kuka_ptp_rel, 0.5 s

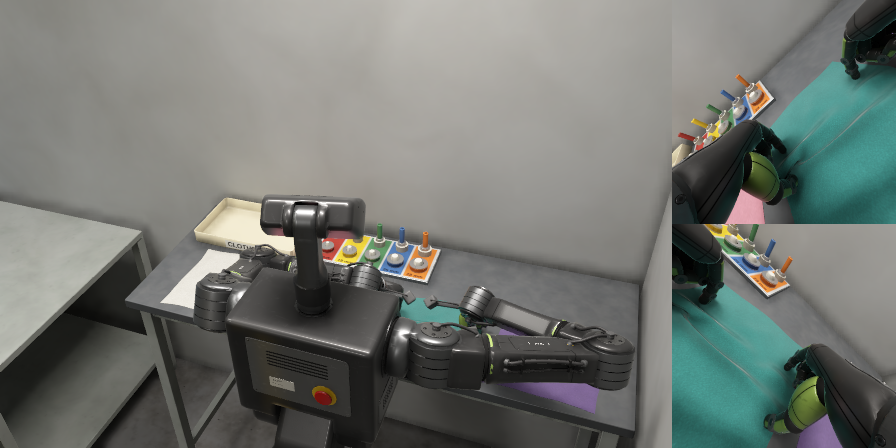R joints 74 70 -93 135 -141 64 -111, 397 -227 14, 0 0 -100, 99 14 0, 48, tips 15 4 125, 15 89 125, 6 43 75, -10 40 66, -22 39 59. L joints 64 16 -83 118 29 -98 84, 398 -34 14, 0 -1 -100, -99 15 0, 21, tips 15 -23 123, 15 -74 125, 7 -44 68, -10 -41 60, -22 -40 55. Torso joints 389. Base. Camera -787 -394 1172, 76 32 -57, 36 -93 -5

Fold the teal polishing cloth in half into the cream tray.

R: GRIP(32.6)
R: SET_thumb({thumb_x -1.0, thumb_y -0.1, thumb_z -0.8})
R: SET_index({index_x -0.3, index_y -4.4, index_z -0.3})
L: GRIP(0.0)
L: SET_thumb({thumb_x 1.1, thumb_y -12.9, thumb_z -2.6})
L: SET_index({index_x 1.2, index_y 12.5, index_z -2.8})
L: SET_middle({middle_x 0.2, middle_y -0.5, middle_z -3.6})
L: SET_ring({ring_x 0.0, ring_y -0.6, ring_z -2.5})
L: SET_little({little_x -0.4, little_y -1.6, little_z -2.7})
